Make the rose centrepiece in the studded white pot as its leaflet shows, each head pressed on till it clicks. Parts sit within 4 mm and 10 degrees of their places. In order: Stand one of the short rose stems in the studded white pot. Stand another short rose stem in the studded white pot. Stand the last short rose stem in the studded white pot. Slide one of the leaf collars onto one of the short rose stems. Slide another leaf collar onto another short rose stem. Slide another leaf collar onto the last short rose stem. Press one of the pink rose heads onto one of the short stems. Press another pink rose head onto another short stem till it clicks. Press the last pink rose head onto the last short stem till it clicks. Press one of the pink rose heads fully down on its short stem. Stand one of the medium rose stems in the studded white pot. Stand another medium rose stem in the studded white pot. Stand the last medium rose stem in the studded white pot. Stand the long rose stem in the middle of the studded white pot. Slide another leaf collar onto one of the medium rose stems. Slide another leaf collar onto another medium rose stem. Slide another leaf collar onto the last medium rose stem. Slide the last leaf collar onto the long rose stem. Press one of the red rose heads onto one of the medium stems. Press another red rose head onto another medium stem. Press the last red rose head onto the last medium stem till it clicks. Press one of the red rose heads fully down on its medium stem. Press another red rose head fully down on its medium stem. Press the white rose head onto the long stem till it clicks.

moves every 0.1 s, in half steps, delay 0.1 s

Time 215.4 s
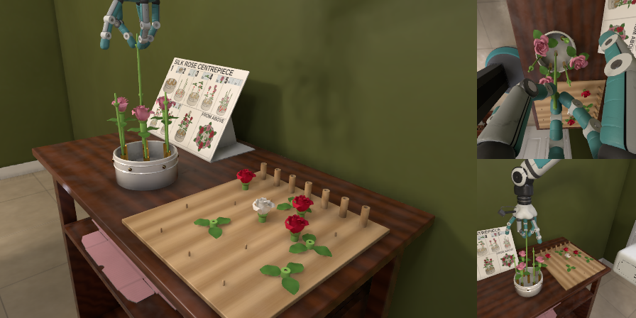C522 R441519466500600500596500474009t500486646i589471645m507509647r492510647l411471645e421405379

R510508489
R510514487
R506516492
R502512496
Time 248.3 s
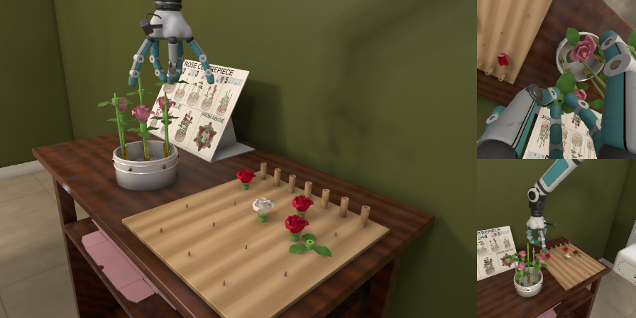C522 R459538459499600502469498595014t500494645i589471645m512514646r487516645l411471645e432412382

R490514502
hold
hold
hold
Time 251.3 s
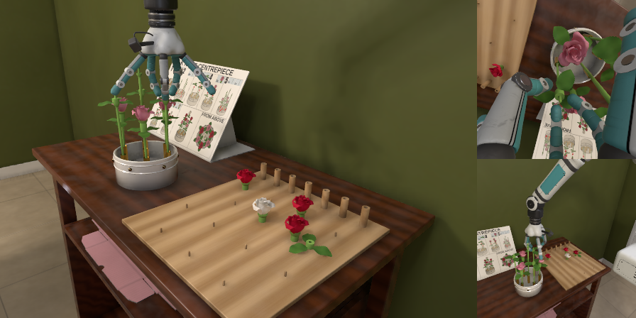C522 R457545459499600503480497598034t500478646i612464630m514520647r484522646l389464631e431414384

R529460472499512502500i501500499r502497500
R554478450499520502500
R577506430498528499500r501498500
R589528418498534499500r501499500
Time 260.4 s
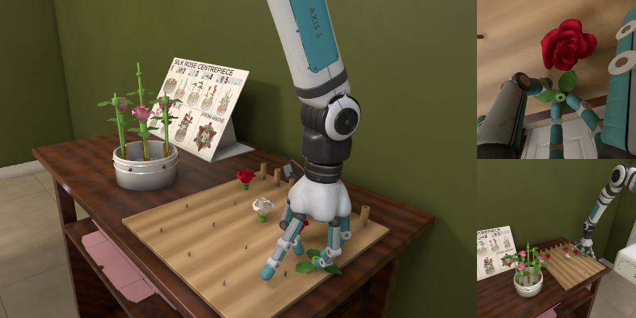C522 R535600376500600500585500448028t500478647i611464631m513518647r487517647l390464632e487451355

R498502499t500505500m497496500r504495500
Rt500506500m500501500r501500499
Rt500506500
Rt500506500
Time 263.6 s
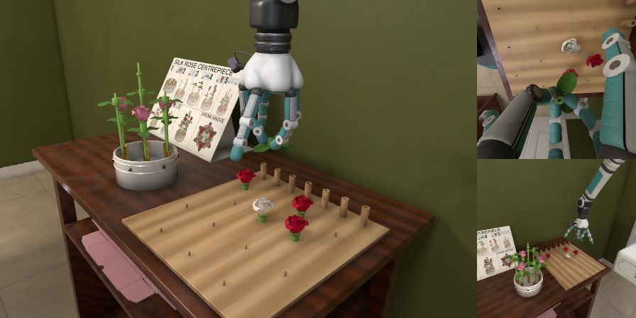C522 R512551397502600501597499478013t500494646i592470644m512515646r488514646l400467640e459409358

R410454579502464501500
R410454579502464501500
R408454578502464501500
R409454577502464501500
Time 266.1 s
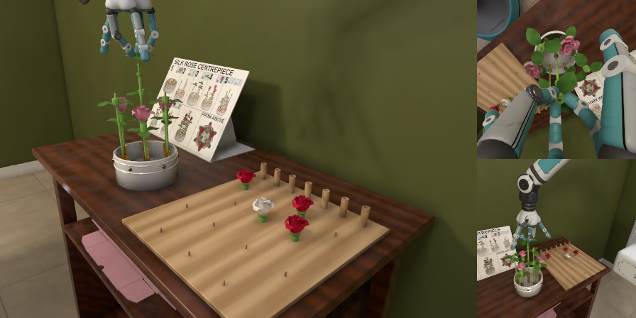C522 R439524462502600506570494571013t500494646i590470645m512514646r488513646l400467640e420403376

hold
R499510497500502500500
R499522497500506500500
R499526497
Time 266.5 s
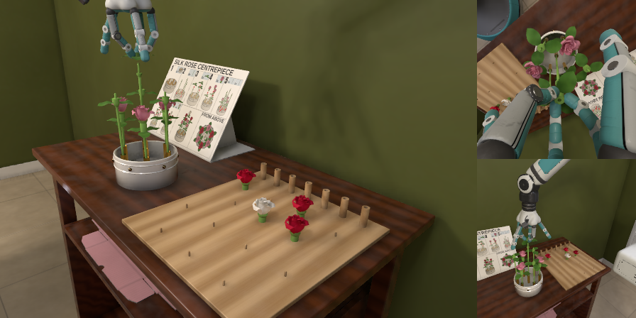C522 R439526462502600505571495570013t500494646i590470645m512514646r488513646l400467640e420404378

R501526498
R499526497
R499522497
R499512497
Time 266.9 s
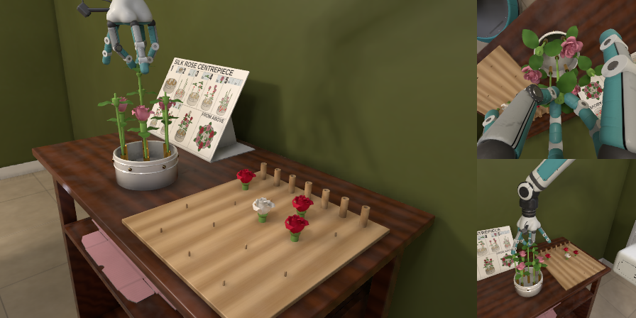C522 R439532462502600505572495569013t500494646i590470645m512514646r488513646l400467640e420407380

hold
hold
Rt500503498m496497498r504496497
R501496498t500501499m499499499r502498499
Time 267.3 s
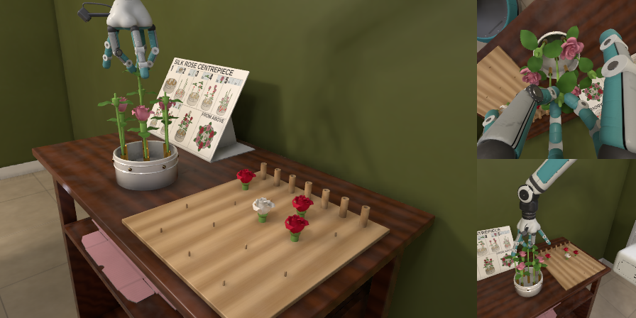C522 R439533462503600505572494569013t500494646i590470645m512514646r488513646l400467640e420407381

Rt500499500m500501500r500501500
Rm500501500r500501500
Rt500499500m500501500r500501500
Rt500499500m501501500r500501500
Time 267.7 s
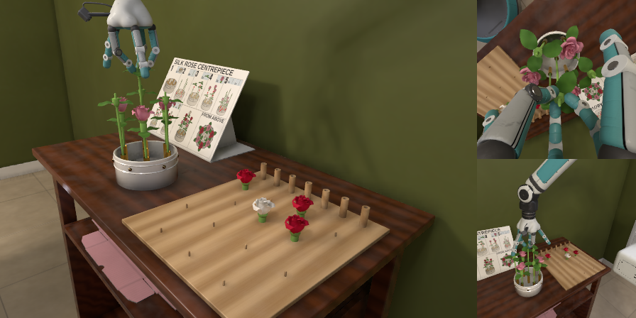C522 R439533463502600505572494569016t500492646i590470645m513515646r487515646l400467640e420407381

Rt500497500m502503500r499503500
Rt500491500i507498496m504507500r496507500l496499497
Rt500487500i513496492r496507500l493498495
R500488496i516495489r498505501l490497492
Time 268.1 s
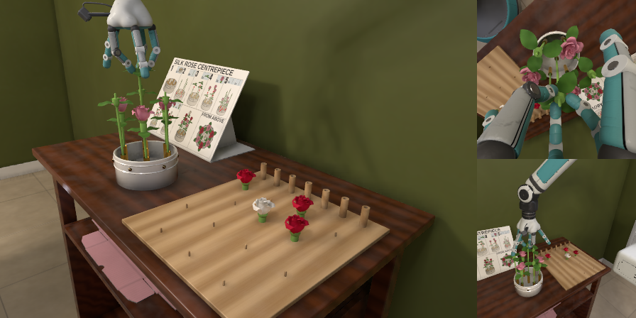C522 R439533463502600505572494569026t500486646i593469643m515519646r485519646l398467639e420407381

R500472496t500493501i513496491m500502501r500502501l492497493
R500462496i511497492m499500501r501499501l496499496
R500462496i507498494m498499501r502498500l496499496
R500472496m498498500r502498500
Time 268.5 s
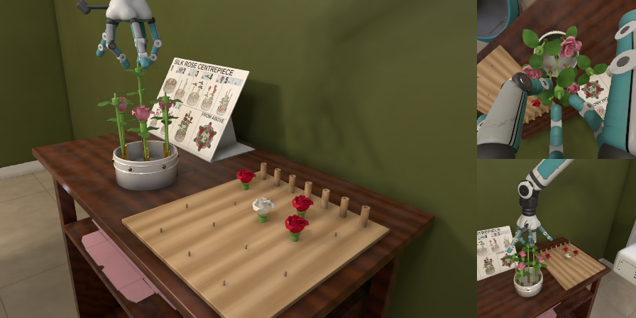C522 R439528462503600505572494569036t500477647i609464633m517522647r484522647l391465633e420405378

Ri503499497m498497500r502498500
Rm498497500l498499498
Rl498499498
Rl496499497
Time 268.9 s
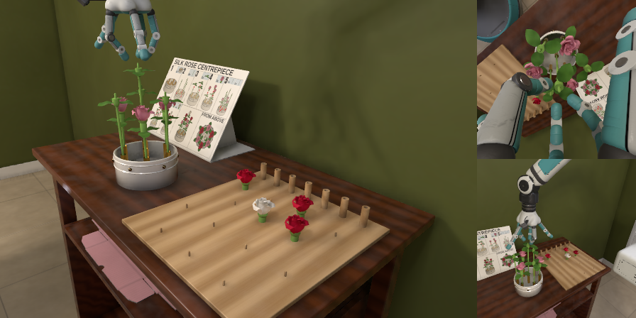C522 R439525462502600505572495569032t500477647i611464631m514519647r486519647l392465633e420403377

Rt500496501i501500499m502503501r498503501l497499497
Rt500479505i494502505m513517505r488517505l505501503
Rt500457506i484505512m527537505r474536505l516505511
Rt500445499i478507513m534546499r467546499l522507513
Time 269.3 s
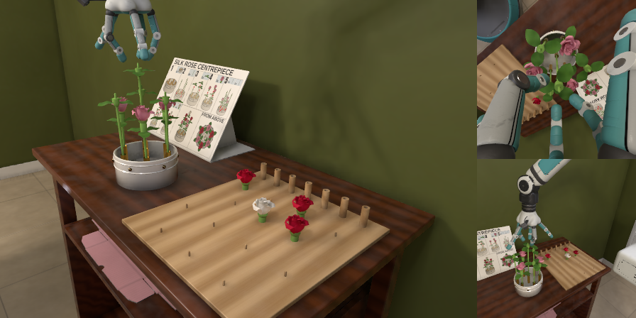C522 R439525462502600505572494569055t500464651i607465635m520528650r479528651l393465634e420403377

Rt500458495i482506509m528538494r472538494l518506510
Rt500473494i490503504m516522494
hold
Rt500494498
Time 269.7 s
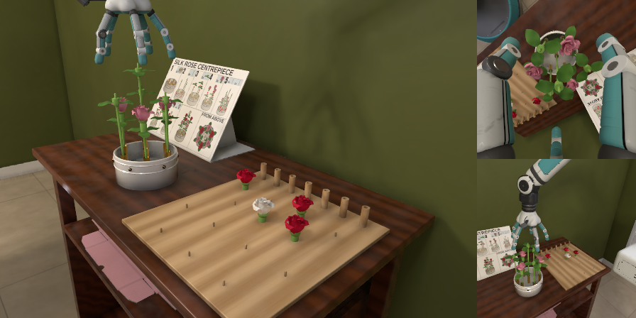C522 R439525462502600505572494569158t500411648i586472647m552571647r448571647l413472646e420403377

Rt500501500i499500500r500500499l502501501
R507488494500502500500t500506500i496501500m498498500r503497500l505502501
R519476493502504501500t500509500i493502500m496495500r505494501l508503501
R548482487501512503500t500510499i491503499m494492499r506492500l510503500
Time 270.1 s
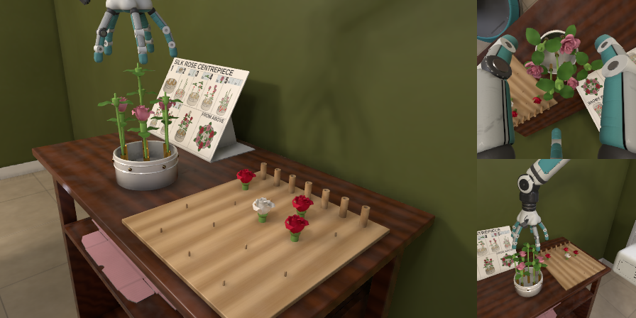C522 R440523462503600505573494568158t500413647i583473647m552571647r449570647l417473647e420403376

R583504479501522503500t500509499i490503499m494492499r506491500l510503499
R604526476501526503500t500508500i490503500m494492500r506491500l510503500
R612542473501528503500t500507500i490503500m494492500r506492500l510503500
R615552472501530503500t500505500i490504500m494491500r506491500l510503500
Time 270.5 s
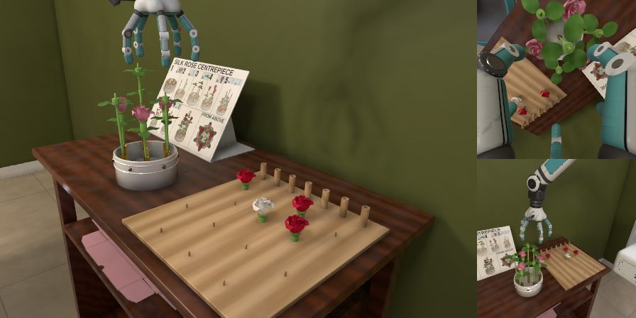C522 R459526458501600506583496555133t500425647i571477646m544561647r457559647l430477647e427404376

R612556473501530503500t500506500i490504500m493491500r506491500l511503500
R608562473501528503500t500506500i489504500m493491500r507491500l511503500
R602570475500526500500t500508500i489503500m493491500r507491500l511504500
R595580476500524500500t500508500i489503500m493491500r507491500l511504500
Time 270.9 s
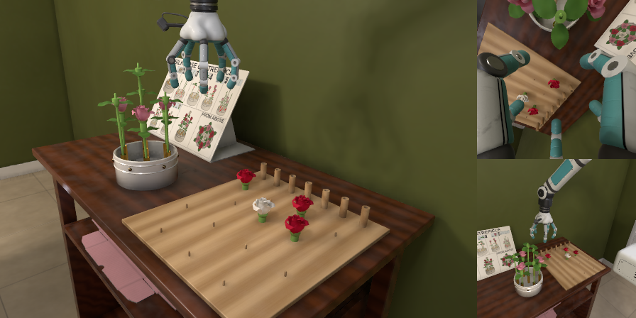C522 R487542452500600506594499533107t500434647i556482646m535548647r466547647l444482647e444417380

R587590479502522501500t500509500i489504500m493491500r507491500l511504500
R573602481502518501500t500509500i489504500m493490500r507491500l511504500
R558610485502516501500t500509500i495502500m497496500r503496500l505502500
R543610489500512500500t500509500i495501500m497496500r502496500l504501500
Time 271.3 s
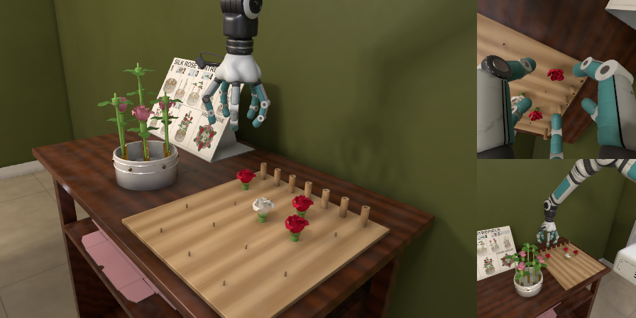C522 R504565449499600506598500518083t500445647i545486647m527538647r473538647l456486647e457435384

R526606492501506498500t500510500i497501500m498497500r501498500
R513588495t500504499i493502498m495493498r505493498l508502498
R504560495503502499500t500515496i477507492m486480492r514480492l523507492
R501532498t500502500i501500500m501500500r500501500l499500500
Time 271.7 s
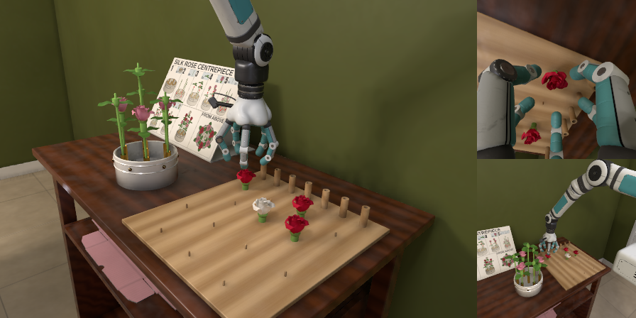C522 R508583448499600506599500515070t500454646i539487645m524533646r476533646l461487646e461448387

Rt500505500i497501500m499498500r501498500l502501500
Rt500496502i512496504m507510504r493510504l488496504
Ri507498502
Rt500498501i503499501m502502501r498502501l497499501
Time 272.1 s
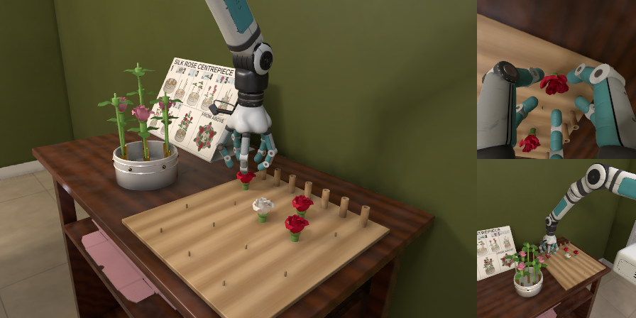C522 R508586448499600506599500515067t500457646i539487646m524533646r476533647l461487647e462451387

R499508497t500503500i496501500m497496500r503496500l505502500
R496526498498498499500t500508500i491503500m495492500r505493500l509503500
R496540498t500510500i489504500m493491500r507491500l511504500
R498548499500500500500t500511500i489504500m493491500r507491500l511504500
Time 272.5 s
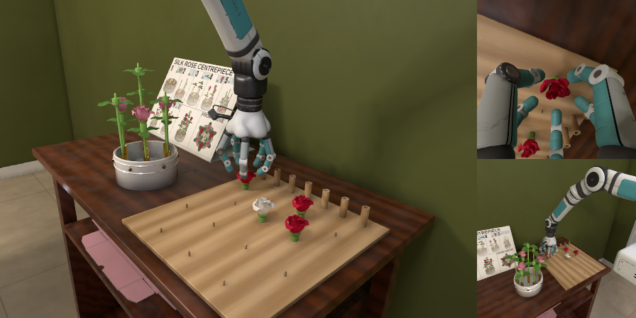C522 R507591448499600505599500516054t500464647i533489646m520527647r480528647l467489647e462456389

R499548497t500511500i489504500m493491500r507490500l511504500
R500540496t500511500i489503500m500500499r507490500l512504500
R502522496t500511500i489503500m502503500r507490500l512504500
R499508497t500511500i489504500m503504500r507490499l512504499
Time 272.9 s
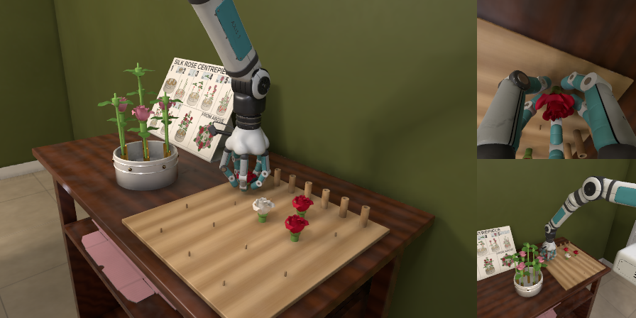C522 R507600448499600505599500516033t500476647i522493647m516522646r487518647l479493647e463463389

Rt500511500i495502500r504495499l506502499
Rt500505500i494502499r503496499l505501499
Rt500501499i497501499m499498499
Rt500512491i480506487m488483490r512483487l519506487
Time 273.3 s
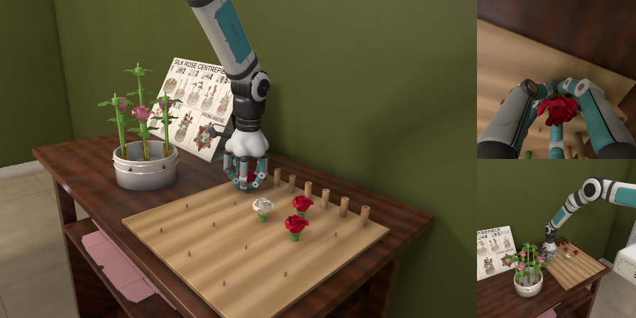C522 R507601448499600506599500516024t500486647i515495647m518525647r491512647l487496647e463464389

Rt500521485i470510476m481473481r519473475l530510476
Rt500520486i469510475m483477483r518473475l529509476
R501496498t500518488m489486490l528508478
Ri470509477m490488491l528507478
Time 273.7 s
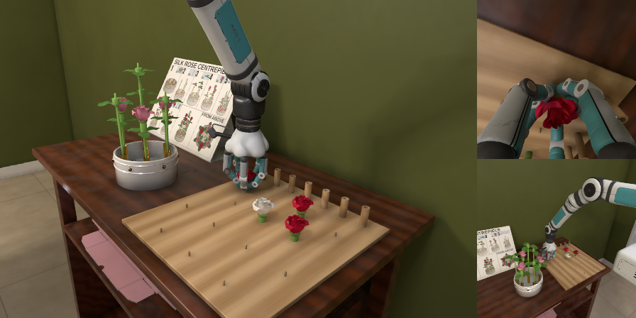C522 R507601448499600505599500516011t500489644i513496645m510513641r494511646l489498645e463464389

hold
Rr516473476
hold
R501488498
R501476498
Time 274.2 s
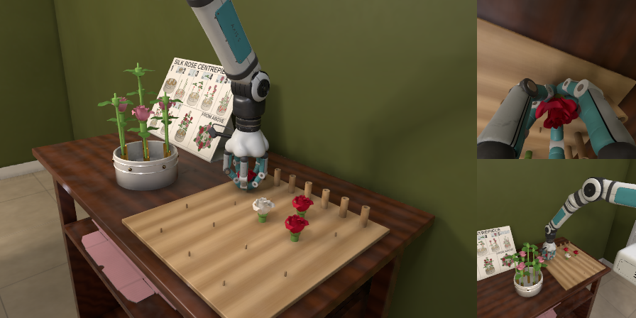C522 R507601448499600506599500516011t500489644i513496646m510513641r494511646l490497645e463464389

R498460499t500520486i467510472m487484487r518470471l532508473
R495448497500496500500t500517488i470509476m489488490r516472475l528506478
R488424503500486500500
R476402509498474499500t500517489m490488491r515472476
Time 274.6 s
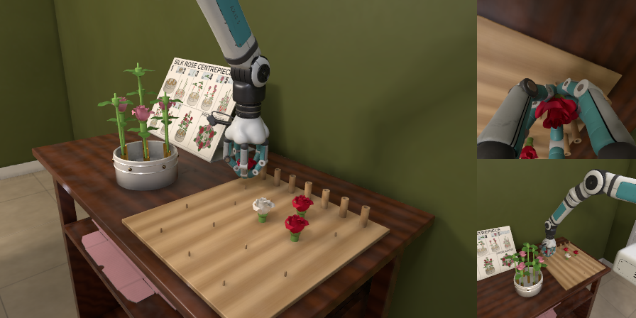C522 R507591448499600506598500518011t500489644i513496646m510513641r493510645l490497645e462457389

R465392514499458497500t500519487i468509474m489486489r516471473l530508476
R453394520499444497500t500521485i465510470m487483486r519468469l533509472
R447404524499436497500t500524482i462511465m485480483r521466464l536510467
R443416526499434497500t500525481i461512463m484479481r521465462l537510464
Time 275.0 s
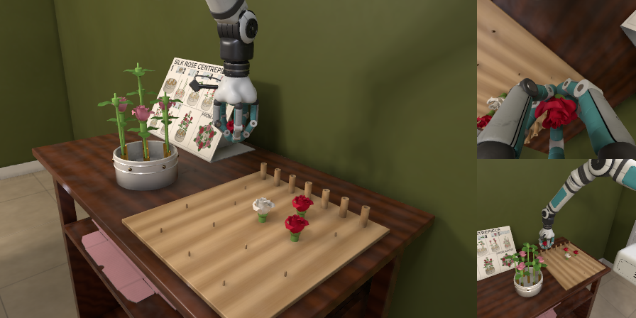C522 R496566453500600506582497557010t500489644i513496645m510513641r493510645l490497645e453434387

R444428525498434499500i461512462m484480481
R444436525496434498500
R444442525499434497500
R444446525499434497500
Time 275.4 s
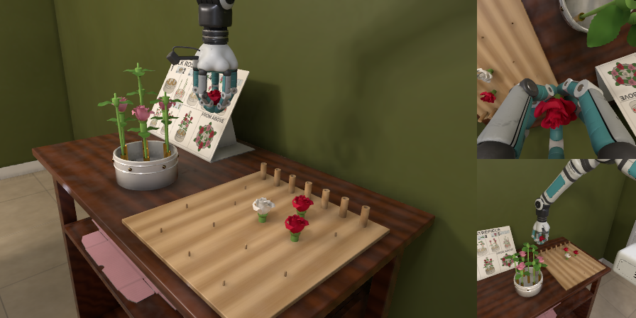C522 R485553459500600504549497587010t500489644i512497645m509513641r493510645l490497645e447427387

R444450525498434499500
R444452525498434499500i461510463m485480482r522465461
R444452525499434497500
R444452525499434497500
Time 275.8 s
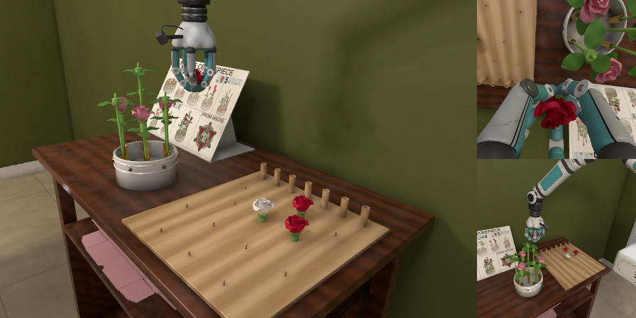C522 R473542465500600503500497600010t500489644i512496645m509513641r493510645l490496645e439421387

R444454525498434499500
R444456525498434499500l537511463
R445460523500434500500
R444462525500434500500
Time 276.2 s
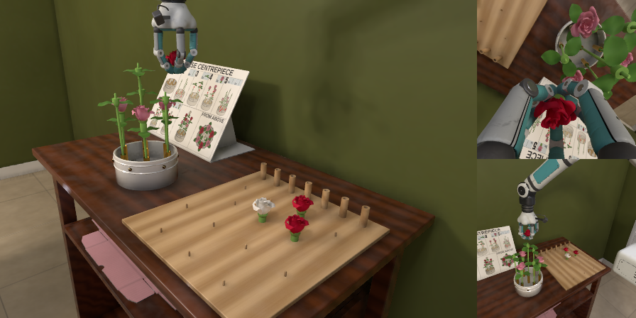C522 R460532471500600502451499587010t500489644i512496645m509512641r493510645l490497645e432417387

R444468525498434499500
R444476525498434499500
R444486525500434500500
R445498523500434500500
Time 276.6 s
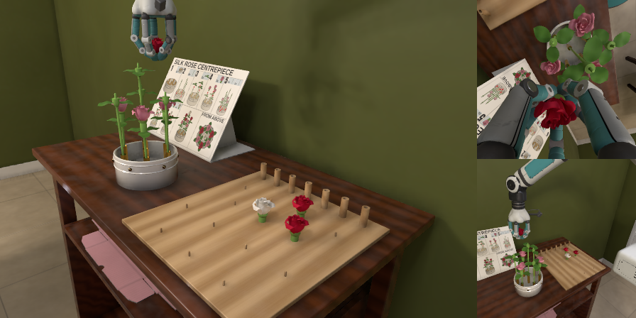C522 R446526478500600501411500546010t500489644i512496645m509512641r493510645l490497645e424417389

R450522521500440500500t499525481i461510463m486481483l538511462
R457552517500450500500
R471562511500466500500
R488552503500484500500
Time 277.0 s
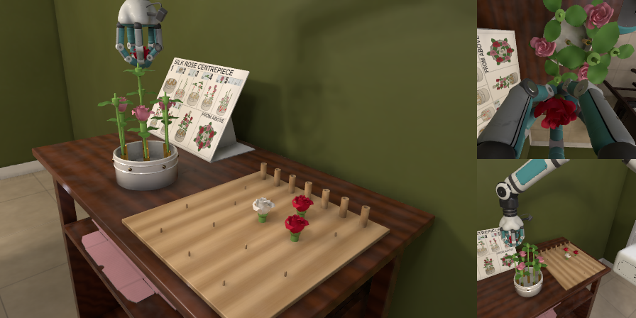C522 R437536482500600500400500510010t500489644i512496645m509512641r493510645l490497645e421423394

R496530498t499523483i463508467m488484486r520467465l536510466
Rt499518488i469506476m492490493r516471474l530508475
Rt499517489i470506477m493490493r515471474
Rt499517489
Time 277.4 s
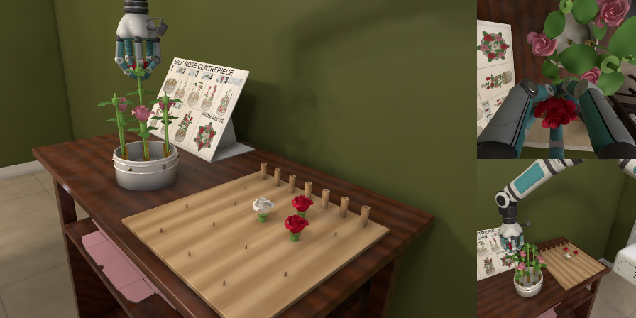C522 R437540482500600500400500508011t500489644i512495645m510513641r493510645l490496645e421425396

Rt499517489i472510478m492489492l529508476
R501506498t499517489i475514479m491489491l528507477
R503516499
R501520498
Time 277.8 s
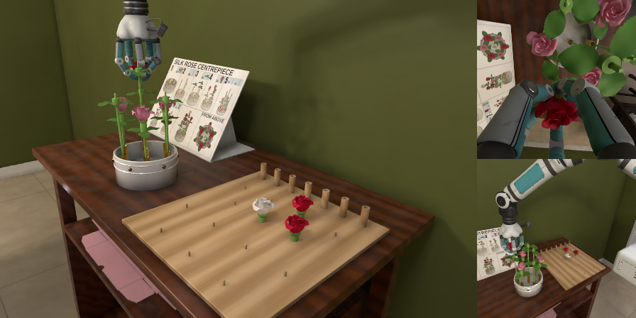C522 R437542483500600500400500508010t500489644i509490644m510513641r493509645l491497644e421427396

R499520497t499516489i476516479r514470474l528506477
R499516493
R501512489
R501510489t499516489i476517479r514470473l528506477
